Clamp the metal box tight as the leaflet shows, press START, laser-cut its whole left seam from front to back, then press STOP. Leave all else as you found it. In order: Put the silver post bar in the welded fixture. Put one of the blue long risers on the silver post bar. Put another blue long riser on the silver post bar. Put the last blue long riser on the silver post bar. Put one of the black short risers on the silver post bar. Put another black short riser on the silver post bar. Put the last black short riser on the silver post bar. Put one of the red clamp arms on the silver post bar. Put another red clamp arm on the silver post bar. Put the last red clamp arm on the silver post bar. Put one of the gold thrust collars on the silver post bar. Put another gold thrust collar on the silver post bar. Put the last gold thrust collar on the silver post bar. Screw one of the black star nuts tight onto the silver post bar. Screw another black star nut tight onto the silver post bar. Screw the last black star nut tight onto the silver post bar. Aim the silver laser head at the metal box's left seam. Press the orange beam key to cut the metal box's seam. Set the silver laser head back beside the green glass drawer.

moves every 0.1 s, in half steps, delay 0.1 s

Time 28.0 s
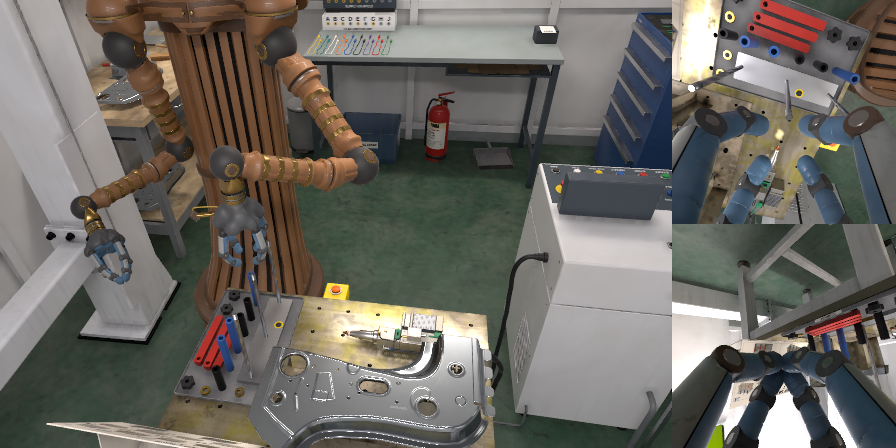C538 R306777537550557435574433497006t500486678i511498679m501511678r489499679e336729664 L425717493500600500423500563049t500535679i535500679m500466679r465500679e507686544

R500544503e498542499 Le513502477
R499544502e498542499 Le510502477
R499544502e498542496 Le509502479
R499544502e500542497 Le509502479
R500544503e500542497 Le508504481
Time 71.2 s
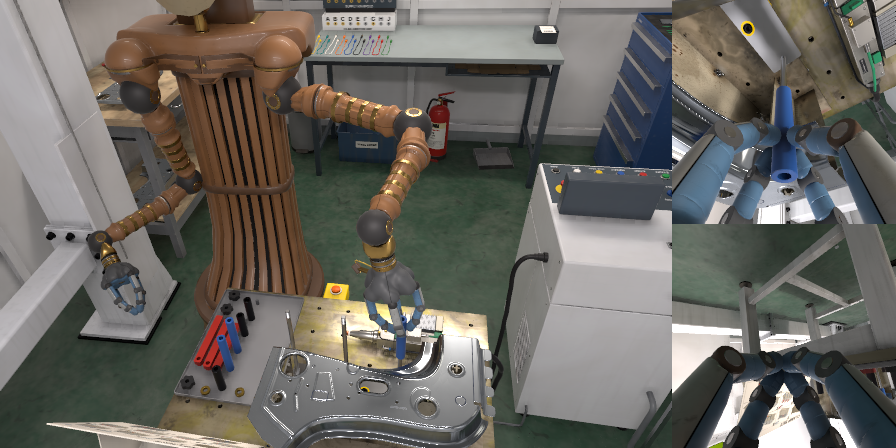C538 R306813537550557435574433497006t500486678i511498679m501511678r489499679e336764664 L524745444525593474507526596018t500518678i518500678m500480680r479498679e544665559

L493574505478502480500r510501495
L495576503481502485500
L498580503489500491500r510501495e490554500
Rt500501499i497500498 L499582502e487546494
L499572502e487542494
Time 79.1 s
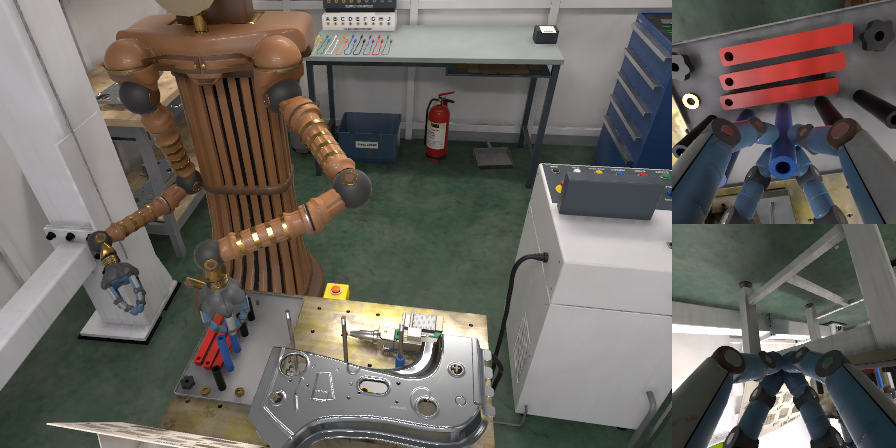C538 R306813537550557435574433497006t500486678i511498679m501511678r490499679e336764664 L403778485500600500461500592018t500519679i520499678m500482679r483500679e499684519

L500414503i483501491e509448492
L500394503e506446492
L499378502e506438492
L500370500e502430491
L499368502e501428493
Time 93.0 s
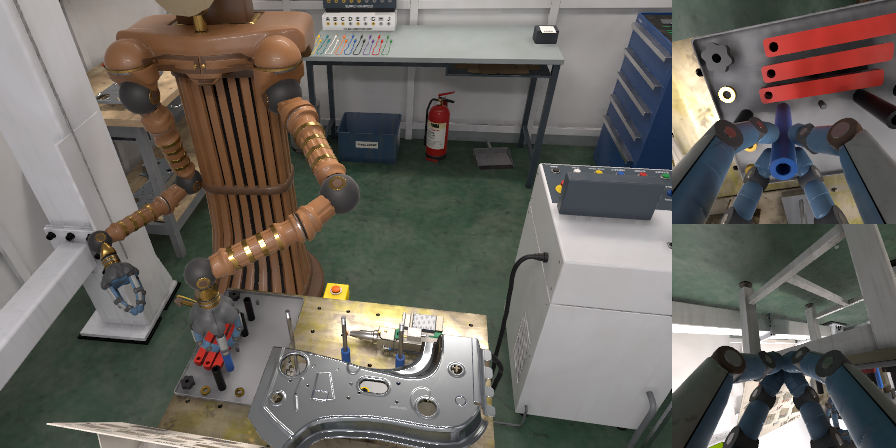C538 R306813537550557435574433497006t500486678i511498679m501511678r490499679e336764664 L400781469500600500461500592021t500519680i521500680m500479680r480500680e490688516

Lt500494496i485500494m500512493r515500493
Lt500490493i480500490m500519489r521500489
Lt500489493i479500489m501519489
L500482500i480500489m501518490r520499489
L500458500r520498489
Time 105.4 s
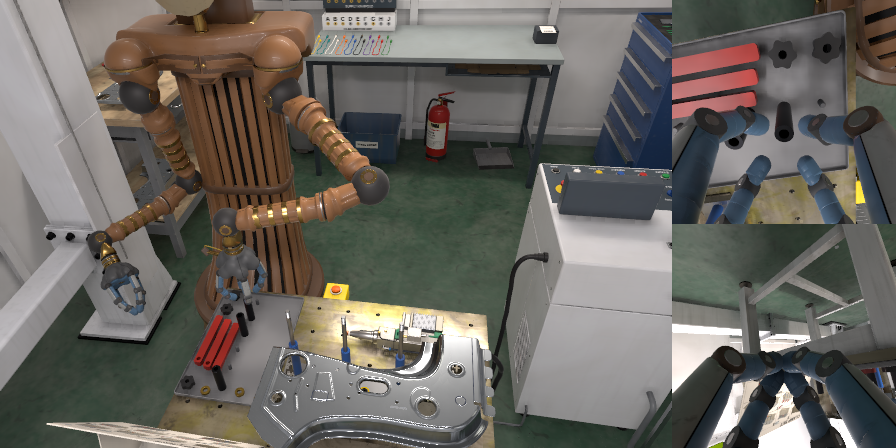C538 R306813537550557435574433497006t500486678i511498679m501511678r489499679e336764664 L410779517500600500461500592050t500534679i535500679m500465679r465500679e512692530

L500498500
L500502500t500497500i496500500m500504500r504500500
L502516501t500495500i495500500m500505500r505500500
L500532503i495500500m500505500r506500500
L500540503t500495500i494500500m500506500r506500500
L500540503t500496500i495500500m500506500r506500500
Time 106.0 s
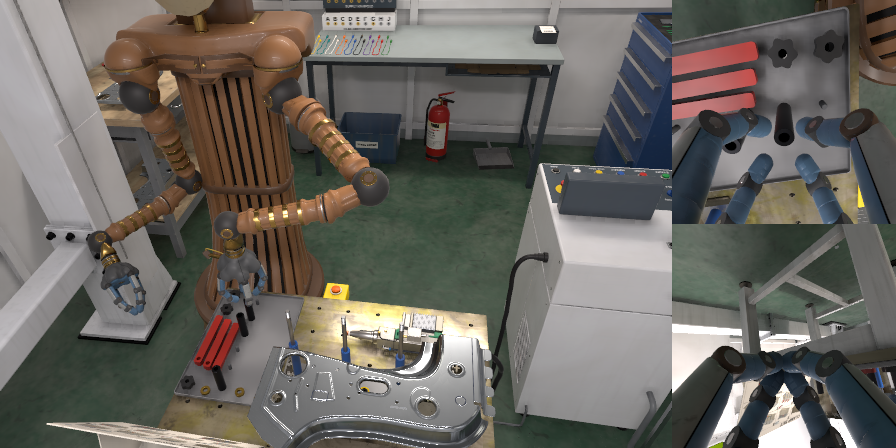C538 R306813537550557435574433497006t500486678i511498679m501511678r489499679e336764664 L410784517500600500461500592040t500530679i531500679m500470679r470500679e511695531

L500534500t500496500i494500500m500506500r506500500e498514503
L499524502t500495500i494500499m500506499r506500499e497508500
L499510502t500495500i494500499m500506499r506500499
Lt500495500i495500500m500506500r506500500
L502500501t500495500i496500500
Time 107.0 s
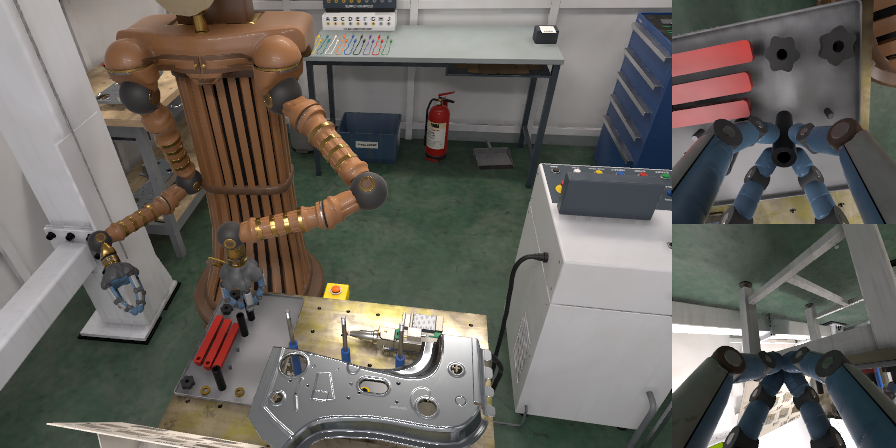C538 R306813537550557435574433497006t500486678i511498679m501511678r489499679e336764664 L410791517500600500461500592020t500520679i520500679m500481679r481500679e510698532

Lt500489494i483500490m500517490
L499492502t500491495i486500492m500514492r515499492
L499470502t500493497i489500495m501512494r512499494
L499446502
L499424502e509462489
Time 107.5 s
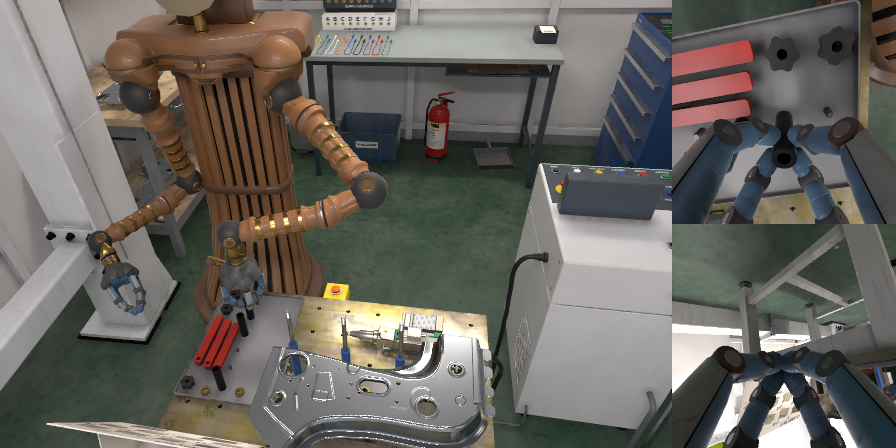C538 R306813537550557435574433497006t500486678i511498679m501511678r489499679e336764664 L410787517500600500461500592018t500520678i519500678m500482678r481500679e511695531

L500410503t500491496i487500493m500514493r514499493e508452486
L499390502t500490494i485501491m500515491r516499491e508442483
L499376502t500489494i483501490m500517490r518499490e504438482
L500368500i484501491m501517490e505432484
L500366500e502428484
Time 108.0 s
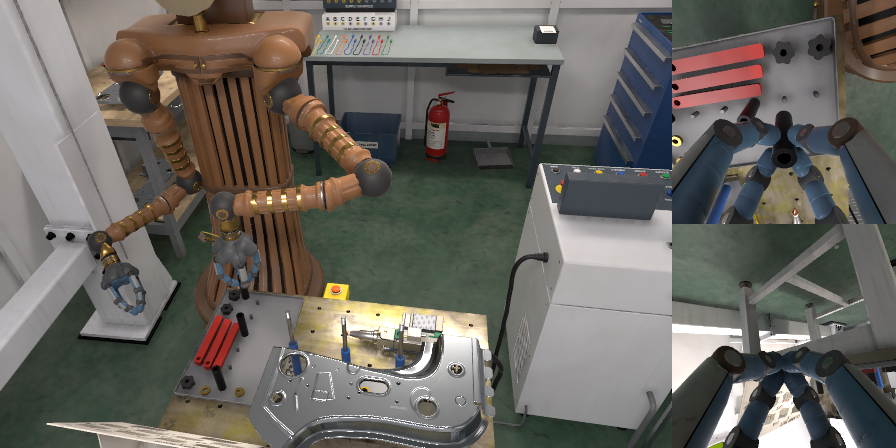C538 R306813537550557435574433497006t500486678i511498679m501511678r489499679e336764664 L410758517500600500461500592018t500519678i519500678m499482678r481500679e514679527

L499366502e500426484
L500368500e500424487
Rr505501498 L509368495e504426495
L524374486e515428507
L549392470501504498500
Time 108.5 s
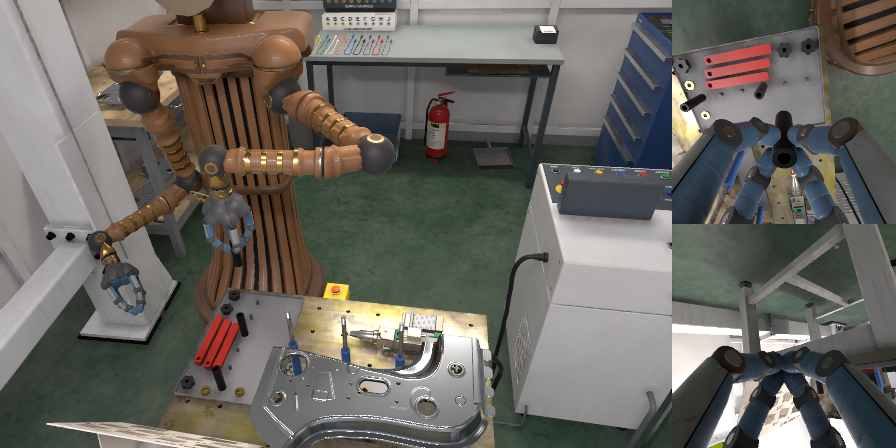C538 R306813537550557435574433497006t500486678i511498679m501511678r490499679e336763663 L412721516500600499461500592018t500519678i519500678m500482678r481500679e516658526

L574414452503508500500
L595444438502510501500e566448562
L607472432500512500500e568454569
L612486430498512499500e556484562
L610492429498512499500e547508553
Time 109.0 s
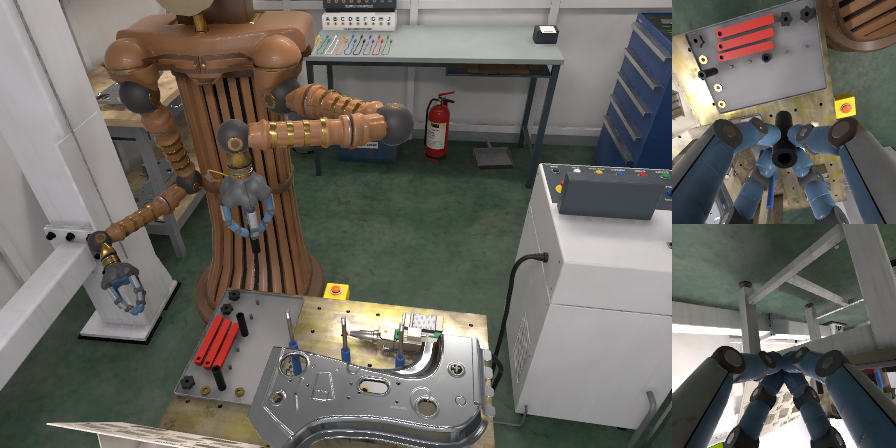C538 R306813537550557435574433497006t500486678i511498679m501511678r490499679e336764664 L435705501499600500470500595018t500519678i519500678m500482678r481500679e532648542

L610494429498512499500e536512544
L610496429498512499500e529506538
L610496429500512497500e524506531
L610494429500512497500e517502524
L610496429498510499500e512504517
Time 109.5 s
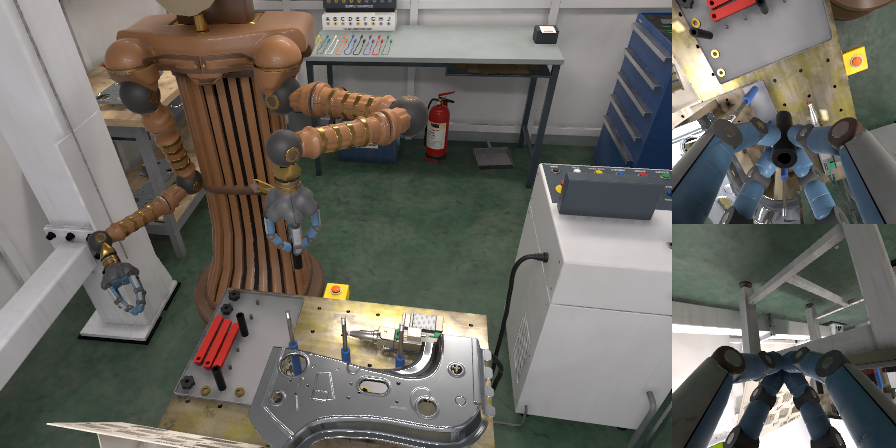C538 R306813537550558435574433497006t500486678i511498679m501511678r490499679e336764664 L466704481499600501482499598018t500519678i519500678m500482678r481500679e540651552

L610496429497510498500e507500511
L610494429497512498500e500498500
Rr504500497 L610494429497512498500e497498495
L610496429497512498500e492498488
L609496430498512496500e485496478
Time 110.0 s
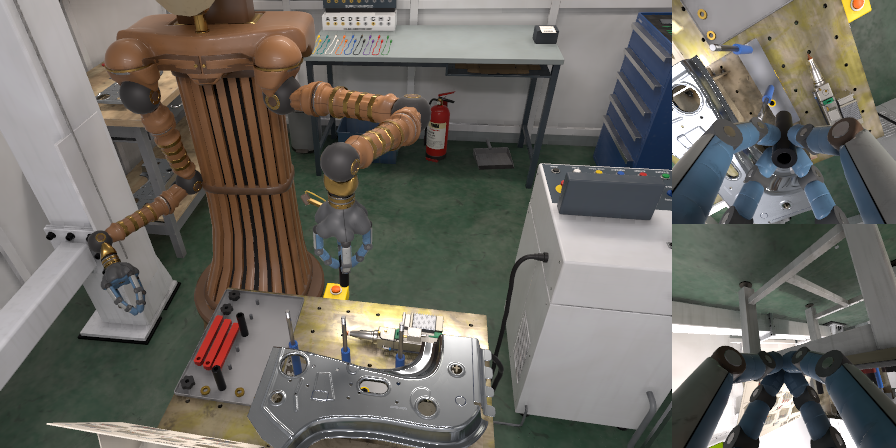C538 R306813537550558435574433497006t500486678i511498679m501511678r490499679e336764664 L497703461498600501493499600018t500519678i519500678m500482678r481500679e541650553

L603496434498510496500e480490471
L594494439497510498500e478490470
L573496453497508498500e478496470
L552496467497506498500e481496475
L531496481
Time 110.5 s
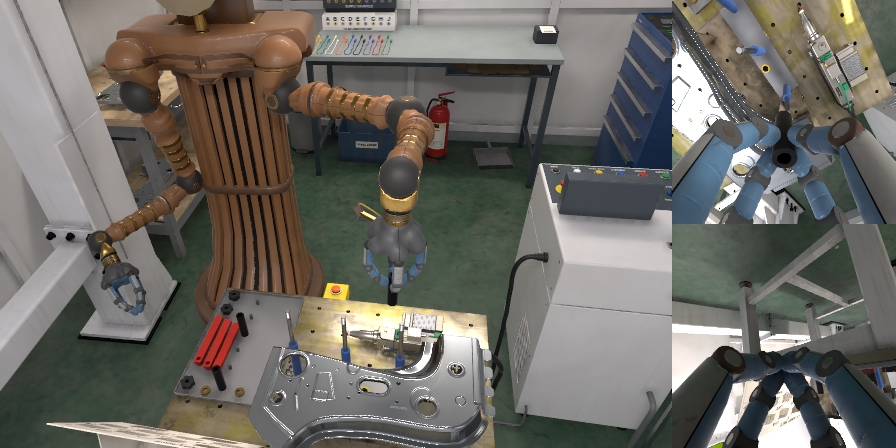C538 R306813537549558435574433497006t500486678i511498679m501511678r490499678e336764664 L522702445498600501502499600018t500519678i519500678m500482678r481500679e535649546

L516496490
Rr504501498 L505498497
hold
hold
hold
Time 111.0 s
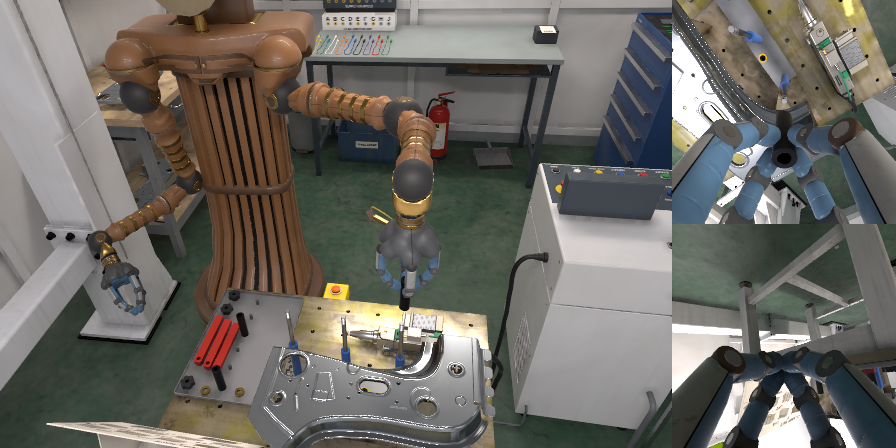C538 R306813537550558435574433497006t500486678i511498679m501511678r489499679e336764664 L525702442499600500503500600018t500519678i519500678m500482678r481500679e535648545

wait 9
L498496503
hold
L498498503t500489494i485502492m501516492r518498490
L496512505
L495532506
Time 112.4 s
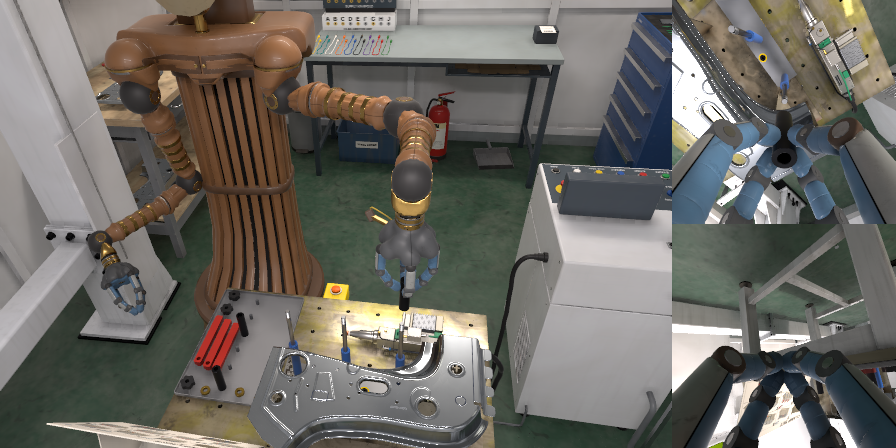C538 R306813537550557435574433497006t500486678i511498679m501511678r489499679e336764664 L525703442499600500503500600018t500519678i519500678m500482679r482500679e535649545

L495546506
L497548508e505522504
L495540509e503518500
L496526505
L498518503
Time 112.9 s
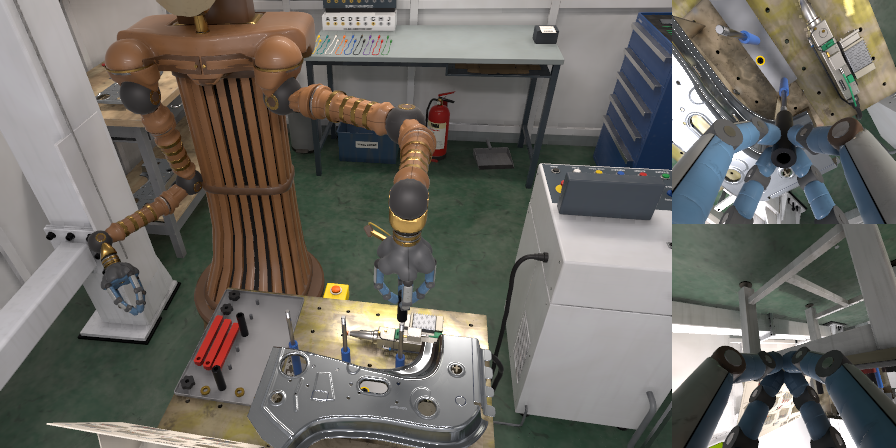C538 R306813537550558435574433497006t500486678i511498679m501511678r489499679e336765664 L524716443499600500503500600018t500519678i519501678m500482679r482500679e537656547

L499510502
L498510503
L498508503
L498510503
L499518502
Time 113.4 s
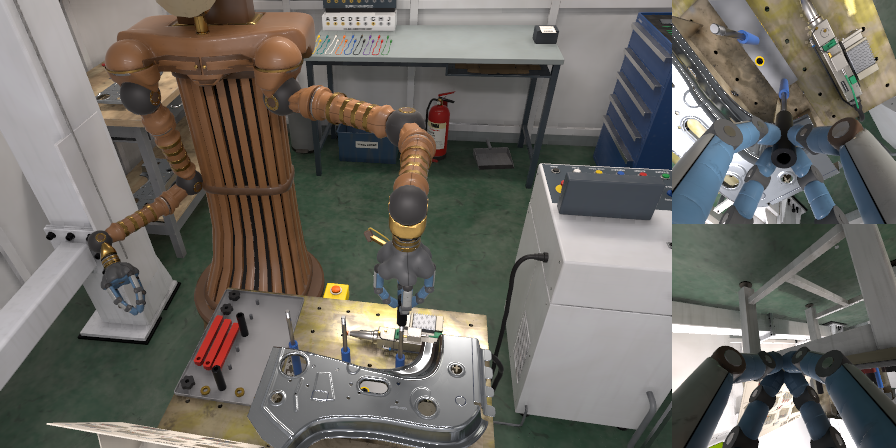C538 R306813537550557435574433497006t500486678i511498679m501511678r489499679e336765664 L524718444499600500503500600018t500519678i519501678m500482679r482500678e537657547

L499520502
Li484499491m500517490r517500490
L498518499
hold
hold
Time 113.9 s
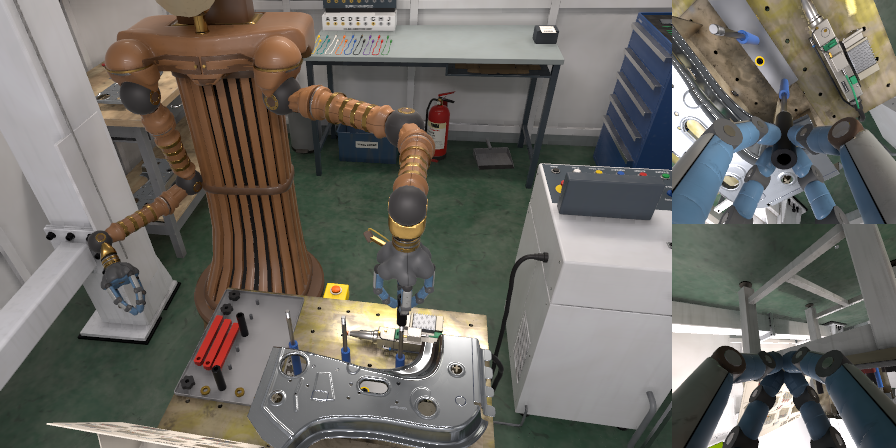C538 R306813537550557435574433497006t500486678i511498679m501511678r489499679e336765663 L524719444499600499503501600017t500519678i519501678m501482678r482500678e537658547

L499496502
L499474502
L499450502e497468495
R498498503 L499434504
L498440506
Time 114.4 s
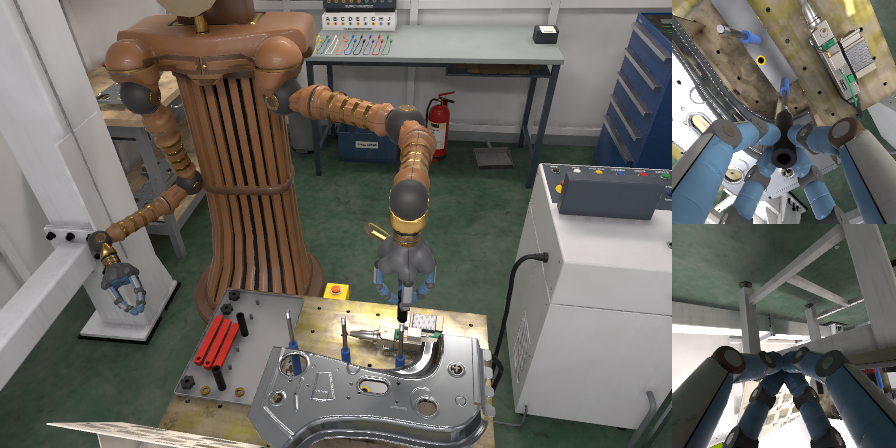C538 R306813537550558435574433497006t500486678i511498679m501511678r489499679e336764663 L525710443499600500503500600018t500519678i519500678m500482678r482500678e536652547

L498458503
L499478502
hold
hold
L498496503
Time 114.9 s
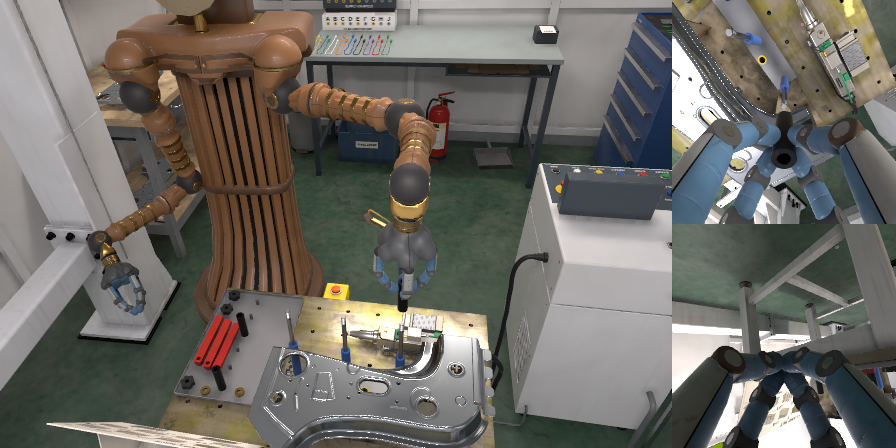C538 R306813537550558435574433497006t500486678i511498679m501511678r489499679e336764663 L525705443499600500503500600018t500519678i519500678m500482678r482500678e536650546

hold
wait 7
Li483501491r517499491
hold
L499508502
L497530500
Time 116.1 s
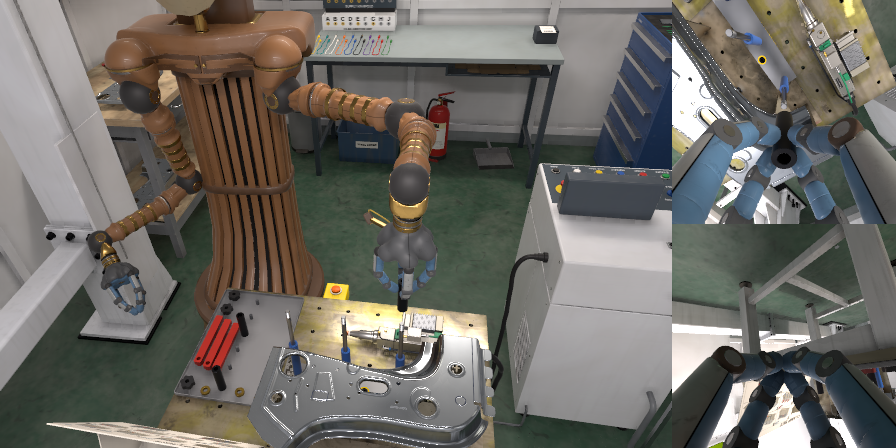C538 R306813537550558435574433497006t500486678i511498679m501511678r489499679e336764663 L524705443499600500503500600018t500519678i519501678m500482678r482500678e536651546

L497544500
L499544502e500520500
L499532502
L498520503
L498514503
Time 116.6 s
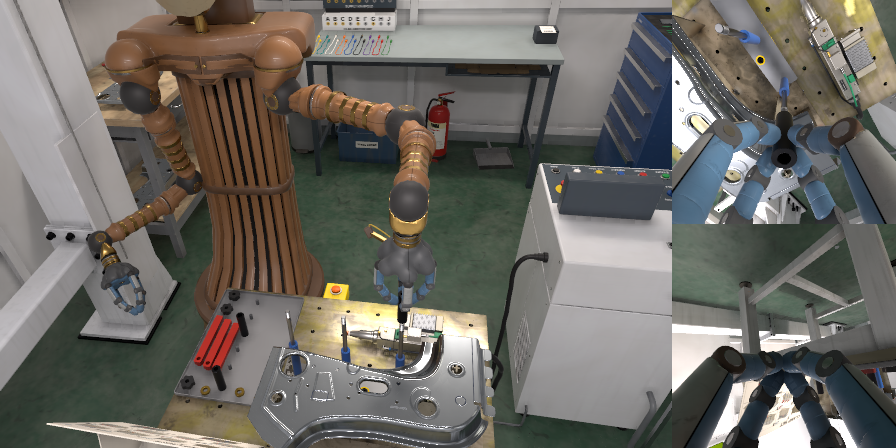C538 R306813537549558435574433497006t500486678i511498679m501511678r489499679e336765664 L524716443499600500503500600018t500519678i519501678m500482678r482500678e536656547

L498512503
L498510503
L499512502
L499512502
L498506503
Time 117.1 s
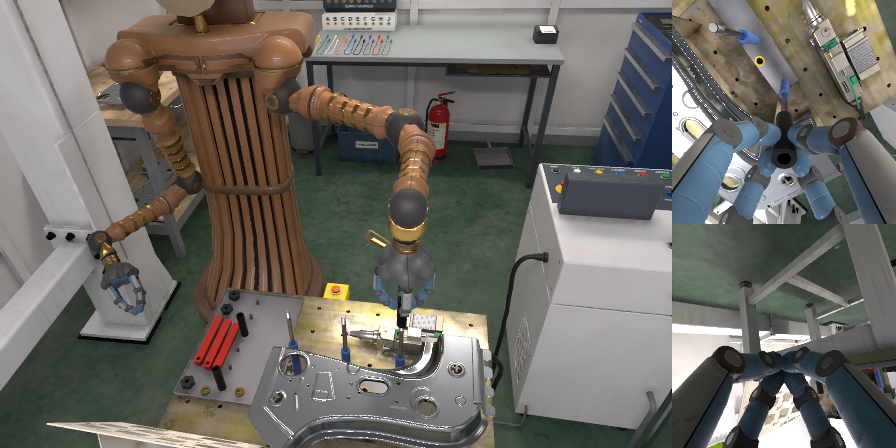C538 R306813537550558435574433497006t500486678i511498679m501511678r489499679e336765664 L524721443499600500503500600018t500519678i519501678m500482678r482500678e537659547

hold
hold
hold
L499520502
L499544502t500491495i486500492m501515492r516499491
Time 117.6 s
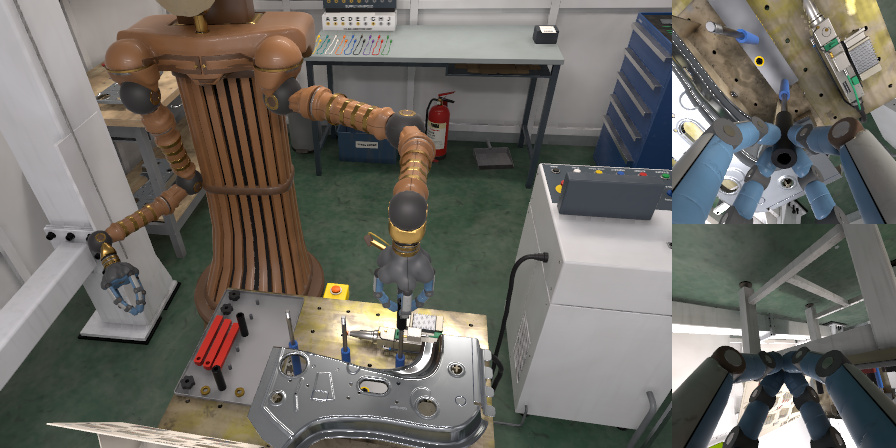C538 R306813537550557435574433497006t500486678i511498679m501511678r489499679e336765664 L524723443499600500503500600018t500519678i519501678m500482678r482500678e537660547

L498564503t500492496i487500494m501513493r514499493e497534498
L498570503i488500494m501512493r513499493e497534500
L498574503t500493496i489500494e496536499
L498570503i489500494m500511494r512499494
L498558503
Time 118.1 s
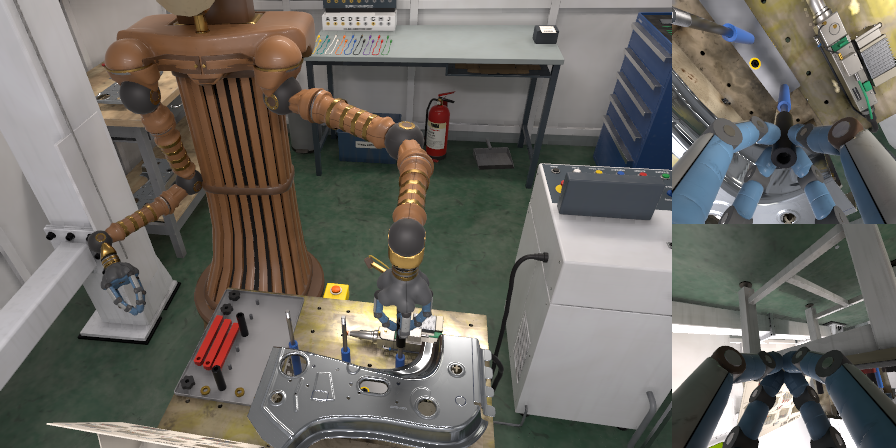C538 R306813537550558435574433497006t500486678i511498679m501511678r489499679e336765663 L524743443499600500503500600018t500520678i519501678m501482678r482500678e536670547

L498544503t500494497i490500495
L498532503m500511495r511499494
L496524502
L496512502
L498502503
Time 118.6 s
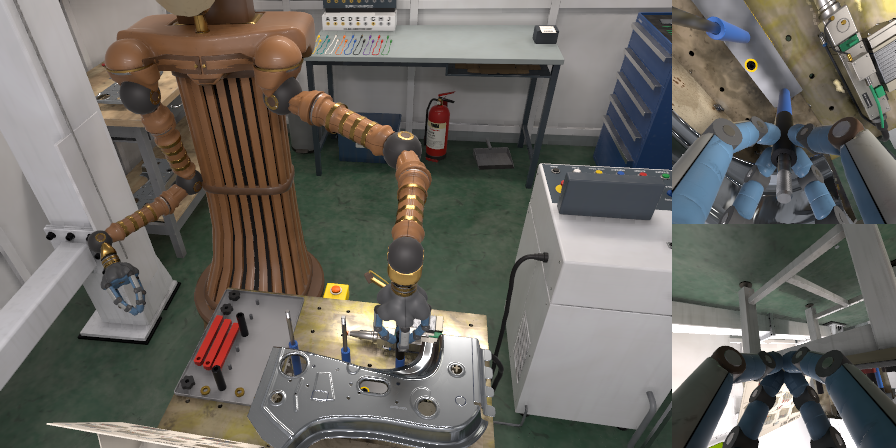C538 R306813537550557435574433497006t500486678i511498679m501511678r489499679e336764663 L524751443499600500503500600019t500520678i519501678m500482679r482500678e535675547

Lm501510494
hold
Li491500496m501510495r511499495
L498502503t500497499i496500498m500505498r505500498
L498502503500502500500t500501500i500500501m500500501r499500500
Li501500500m500499500
Lt500502500i502500500m500498500r498500500
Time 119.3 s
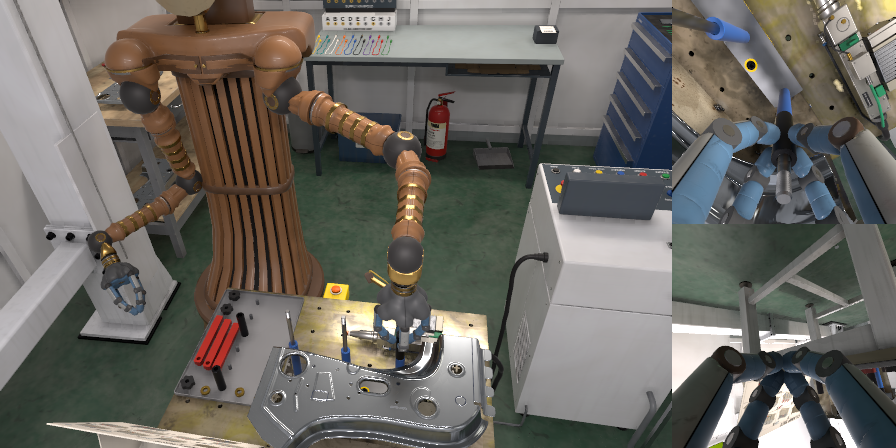C538 R306813537550558435574433497006t500486678i511498679m501511678r489499679e336765663 L524752443499600500504500600021t500521679i521501679m500480679r480500679e535675547

L498482503t500502499i502500499m500498499
L498454503t500504500i504500500m500497500r497500500e502474497
L498422503t500509500i509500500m500490500r490500500e503456492
L495398503t500512501i512500501m500487501r487500500e504448495
L466404517500496500500m500488500e507454501
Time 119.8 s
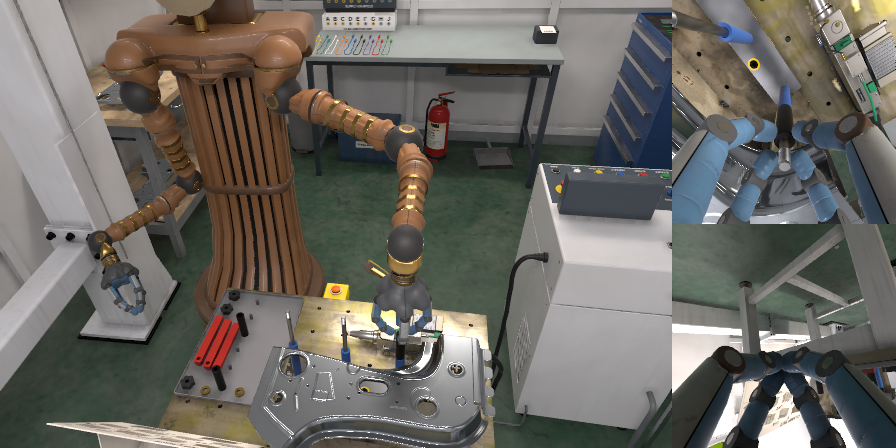C538 R306813537550557435574433497006t500486678i511498679m501511678r489499679e336764663 L524737444500600499504501600038t500530678i528501678m500472679r472500678e537667548

L427430537500492500500
L399462550502488501500i503499500
L387484556502488501500e507504511
L382496559502488501500e503506505
L380498561502488501500e498508499
